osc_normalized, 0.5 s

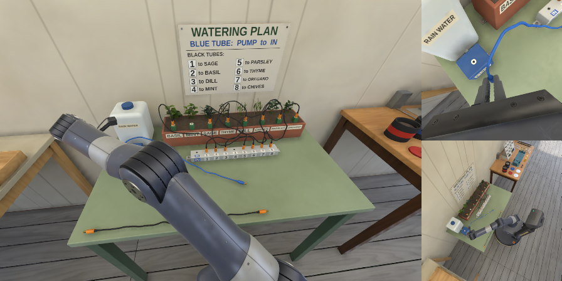R 531 456 125, 42 -20 -88, -43 -90 0, 11. Base. Head -6 41. Camera 25 147 609, 75 -8 -66, -10 -100 0

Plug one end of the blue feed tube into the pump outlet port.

[0.331, 0.066, -0.058, -0.117, -0.371, 0.344, 1.00, 0.000, 0.000, 0.000, 0.000, 0.000]
